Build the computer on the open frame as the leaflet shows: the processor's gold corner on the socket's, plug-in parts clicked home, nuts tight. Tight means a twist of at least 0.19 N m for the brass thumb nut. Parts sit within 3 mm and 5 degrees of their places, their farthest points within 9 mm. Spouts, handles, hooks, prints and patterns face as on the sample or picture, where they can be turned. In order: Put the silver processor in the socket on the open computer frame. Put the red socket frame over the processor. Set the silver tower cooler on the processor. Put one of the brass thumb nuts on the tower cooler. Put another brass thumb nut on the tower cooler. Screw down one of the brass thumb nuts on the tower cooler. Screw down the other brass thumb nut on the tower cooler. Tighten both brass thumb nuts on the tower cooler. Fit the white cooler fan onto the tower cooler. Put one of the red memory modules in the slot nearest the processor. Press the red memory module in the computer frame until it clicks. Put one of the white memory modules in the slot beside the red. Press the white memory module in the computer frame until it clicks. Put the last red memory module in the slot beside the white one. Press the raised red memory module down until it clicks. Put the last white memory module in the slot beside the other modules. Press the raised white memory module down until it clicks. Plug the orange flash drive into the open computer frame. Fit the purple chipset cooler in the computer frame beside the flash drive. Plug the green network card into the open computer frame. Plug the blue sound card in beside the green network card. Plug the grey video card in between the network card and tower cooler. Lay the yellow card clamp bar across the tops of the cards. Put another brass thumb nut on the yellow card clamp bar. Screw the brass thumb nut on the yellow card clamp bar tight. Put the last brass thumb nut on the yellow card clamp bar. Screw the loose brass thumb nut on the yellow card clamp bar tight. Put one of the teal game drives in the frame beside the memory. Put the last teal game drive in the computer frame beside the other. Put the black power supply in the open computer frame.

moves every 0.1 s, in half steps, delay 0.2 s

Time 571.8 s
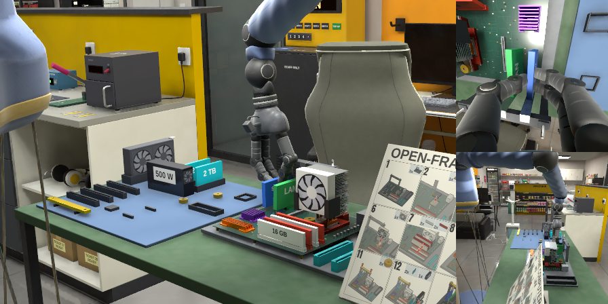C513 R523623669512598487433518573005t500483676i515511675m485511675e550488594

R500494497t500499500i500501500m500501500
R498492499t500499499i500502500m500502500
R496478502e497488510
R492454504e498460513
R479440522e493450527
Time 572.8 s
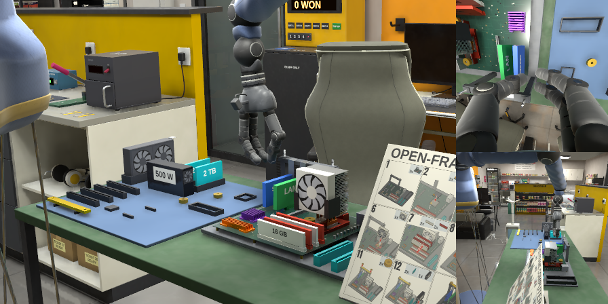C513 R513610683511599488433516573027t500473677i515523677m485522677e546478607

R432490582505500504500i500505500e456470584
R431492583505500506500e451470583
R429490587506498505500
R428498581506498505500
R426494584508498506500
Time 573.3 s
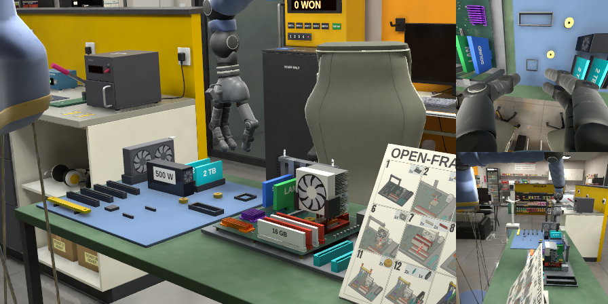C513 R497608704508599492432511573045t500465677i515533678m485533678e537474624

R425504579507500508500e458516561
R424504576505500506500
R422502576506498505500
R421502576506498505500
R423498578508500506500e449518556
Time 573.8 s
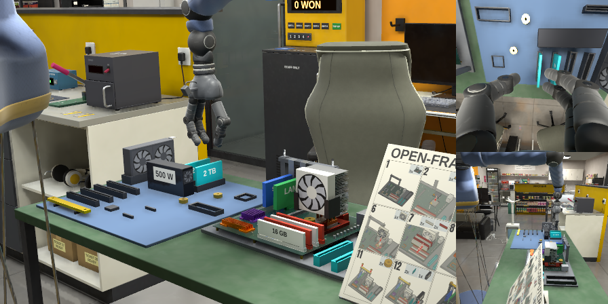C513 R476609728502600497431504572045t500465677i515533678m485533678e522478644

R425496579508500506500e445516559
R425496579506498505500e437516558
R423496578506498505500e435516559
R422496579506500505500e430516558
R427496575506500505500
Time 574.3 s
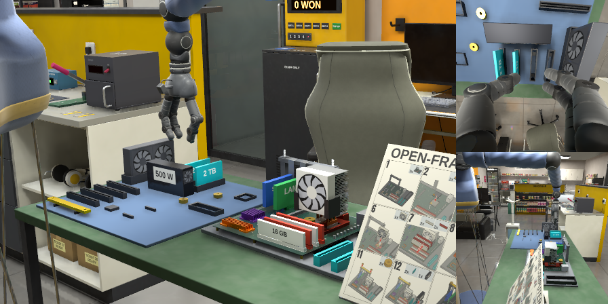C513 R458609747498600501430497571045t500465677i515533678m485533678e509481656

R432496569
R443498557506500502500
R454496546
R471496529
R483496513502500501500
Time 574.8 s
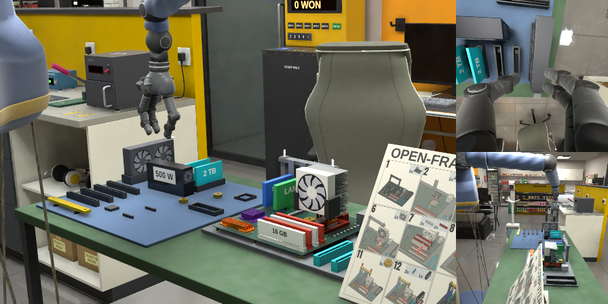C513 R442609765494600505430493571045t500465677i515533678m485533678e492484669

hold
hold
hold
hold
R497504498
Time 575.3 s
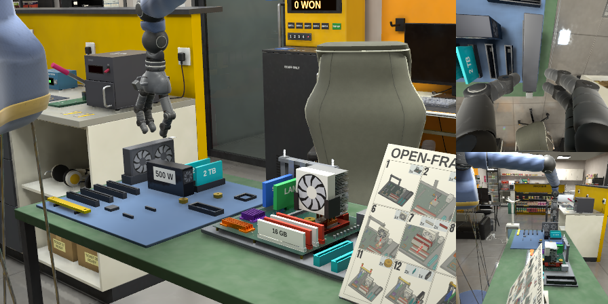C513 R439609768494600506430492571045t500465677i515533678m485533678e488485671

R497514498502500501500
R497526498
R497534498e490522503
R497532498e488522503
R497526498503500500500e491520506
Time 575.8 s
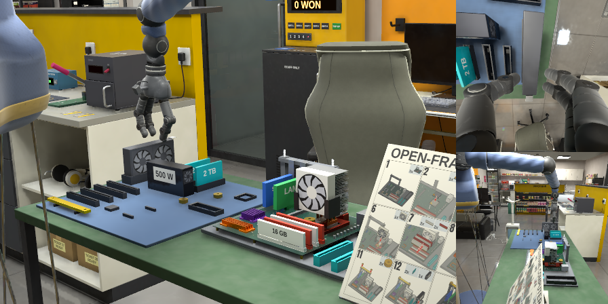C513 R439613768493600506430491571045t500465677i515533678m485533678e489488671

R498516499
R498518496
R498508499
R497504498
hold
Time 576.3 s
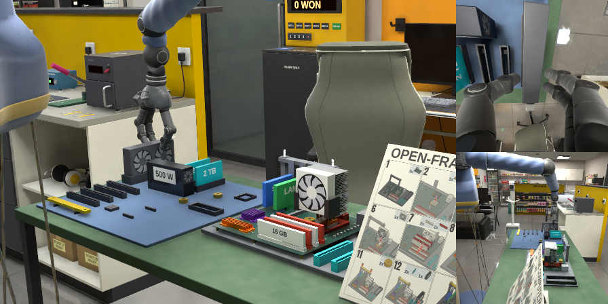C513 R439619768493599507430490571045t500465677i515533678m485533678e488491671

hold
Rt500504500i500497500m500496500
Rt500505500i500496500m500495500
Rt500505500m500495500
Rt500505500i500496500m500495500
Rt500501500i500496501m500495500
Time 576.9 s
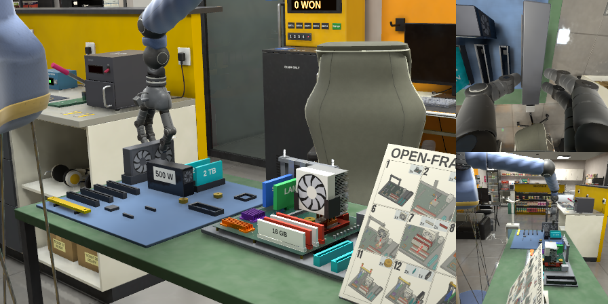C513 R439620768493599507430490571038t500469677i515531678m485529678e488491671

Rt500499500i500496501m500495500
Rt500499500i500496500m500501500
Ri500494500m500501500
R498498499t500502499i500499499m500498499
Rt500516495i500489496m500487496
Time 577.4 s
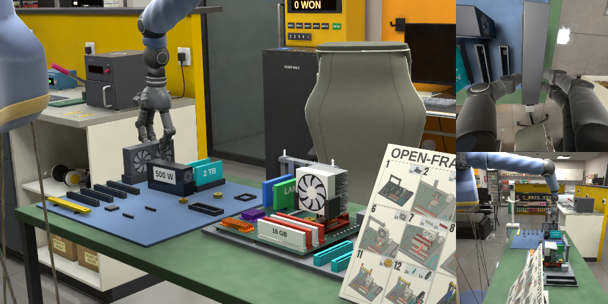C513 R439620768493599507430490571034t500469677i515526679m485527678e488491671

Rt500529489i500479492m500477492
Rt500537482i500471488m500470488
Ri500471488
R497490498i500470488m500470488
R497482498t500535483
R496470499
R497462500
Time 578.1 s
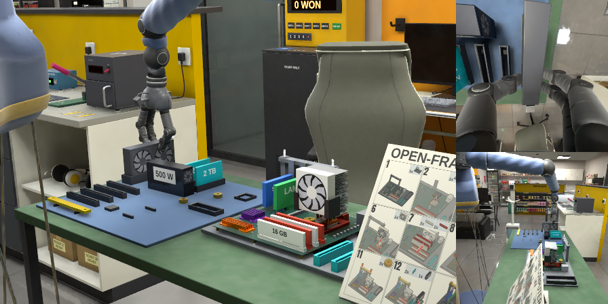C513 R439620768493599507430490571029t500473676i515525678m485525678e488491671

R497452498
R498450496
R498460499
hold
hold
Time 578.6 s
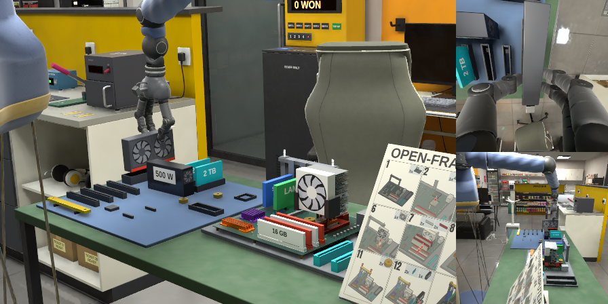C513 R439611768493599508430490571029t500473676i515525678m485524678e490486670

hold
hold
hold
R498494496499500502500
R498494496
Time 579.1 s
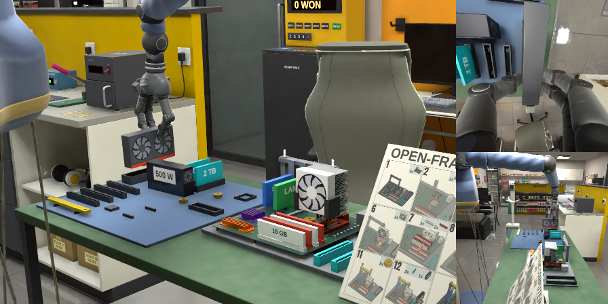C513 R439610768493599508430490571029t500473676i515525678m485524678e490486670

R498494496
hold
hold
R502470487
R510448470
R522436447e551462468
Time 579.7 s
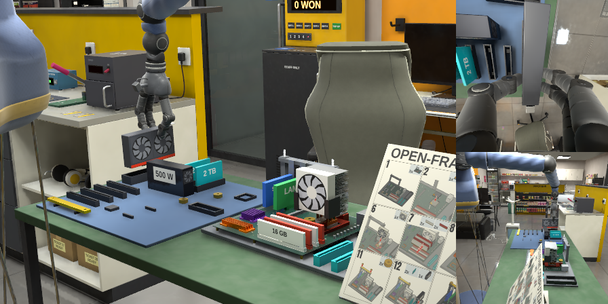C513 R439609768493599507430490571029t500473676i515525678m485524678e491485670

R531442424497500500500
R538450408
R541462404
R542470402e577480432
R542474399e571482431
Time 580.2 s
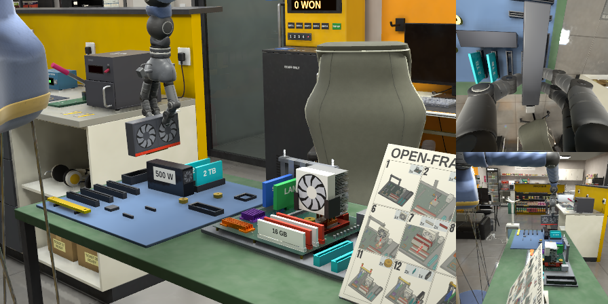C513 R446596751493599508431490571029t500473676i515525678m485524678e510476656

R540474398496502502500e569486427
R540476398
R542476399
R543476398
R543476398e558490414
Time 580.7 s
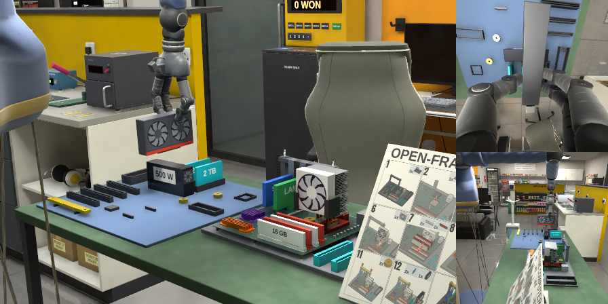C513 R458590725493599507431490572029t500473676i515525678m485524678e529472635

R542476399e554488413
R540476398e552492409
R541478396496500502500e546496407
R543480398e546496400
R545480399e540498398
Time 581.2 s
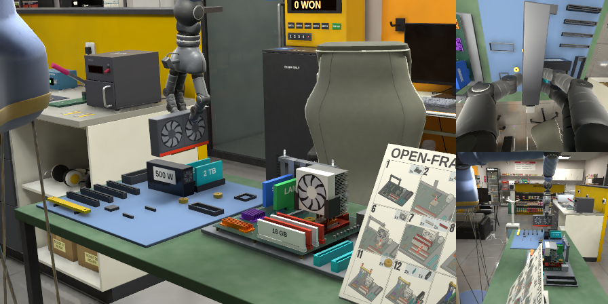C513 R468586701492599507431490572029t500473676i515525678m485524678e541470616

R548480401e541502391
R553486405e536506387
R564488413497502500500e531502387
R571496421e526510387
R584500433e521512387
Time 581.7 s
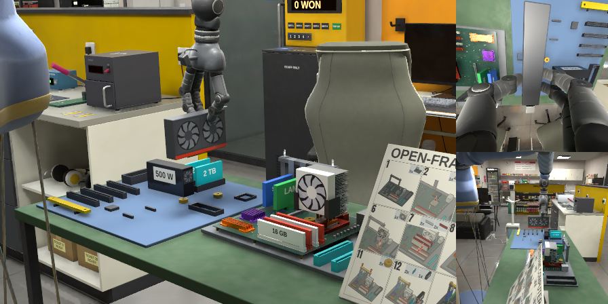C513 R483582673492599507431489572029t500473676i515525678m485524678e553469582

R590508442496500502500e515518395
R598510455e510518408
R600516465e506512425
R601524475
R597532480
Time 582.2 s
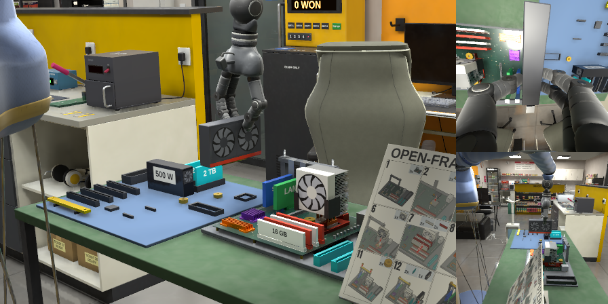C513 R504584658491599506432490573029t500473676i515525678m485524678e557472560

R591544480
R583556482498502499500
R564566487
R543570492e501516506
R521560495e497512510
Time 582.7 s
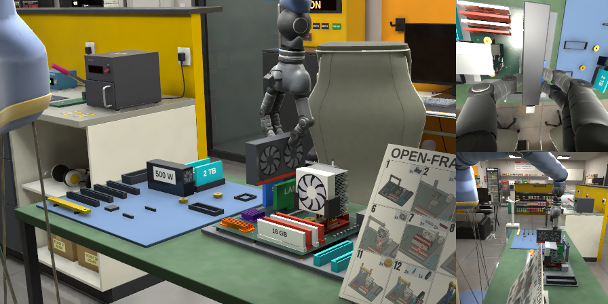C513 R531597652490599504433490573029t500473676i515525678m485524678e557478548

R507544498e501512513
R497522498
R497504498500500500500
hold
hold
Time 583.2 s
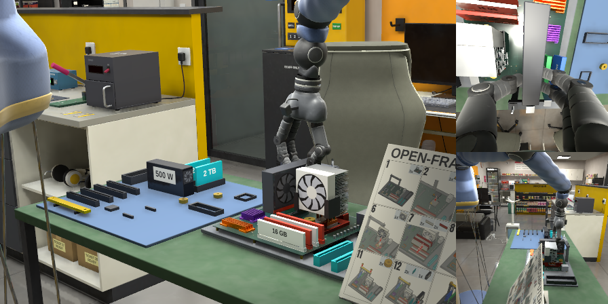C513 R536611651491599504433491573029t500473676i515525678m485524678e557480550

hold
hold
R496494502
hold
hold
hold
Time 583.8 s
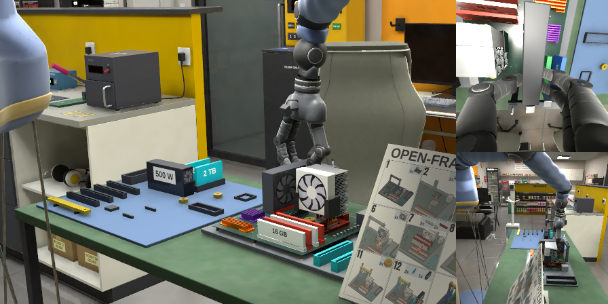C513 R536611652491599504433490573029t500473676i515525678m485524678e557480550

R499498502
R500504503
R499506502
R497504500
R497504498
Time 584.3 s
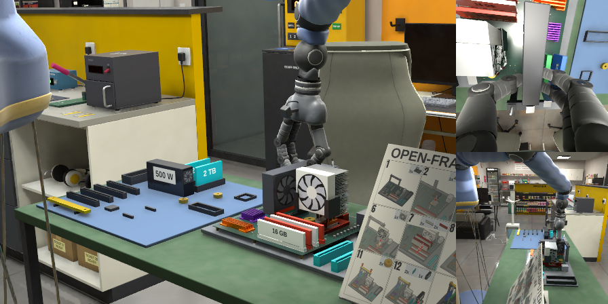C513 R537612652491599504433490573029t500473676i515525678m485524678e557481551

R497504498
R497504498
R498502499
R498502499t500534484i500470487
hold
